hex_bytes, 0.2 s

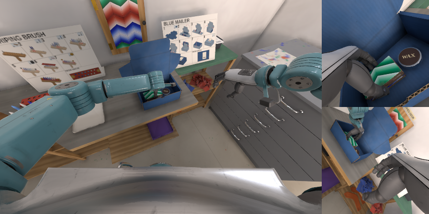R 268 352 314, 1 98 18, -64 -14 76, 56, tips 15 11 124, 22 82 126, 4 82 125. L -48 504 427, 0 100 0, 38 0 -92, 62, tips 15 -8 125, 21 -85 126, 4 -85 125. Base. Head 0 57. Camera 541, 0 84 54, 100 0 0

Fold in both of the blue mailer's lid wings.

8008008008008008006A28008008008008008008008008007FF7FF7708008008005A3800800800800800800800800800800800800800800
